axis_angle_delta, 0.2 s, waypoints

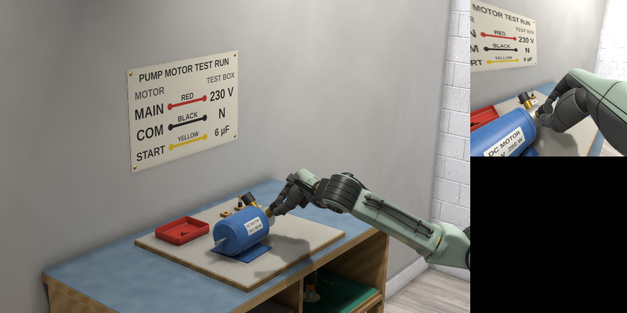R 626 15 121, 69 -13 -71, 18 -92 35, 11, tips 19 34 148, 21 77 150, 8 53 80, -13 49 71. Base. Camera 38 1484 751, 42 -86 -30, -90 -44 0

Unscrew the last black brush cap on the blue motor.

position: 0.0 0.0 0.0; gripper: 1.5; thumb: 0.0 -0.5 0.0; index: 0.0 0.5 0.0; middle: 0.0 0.0 0.5; ring: 0.0 -0.1 0.4
base: 0.0 0.0 0.0
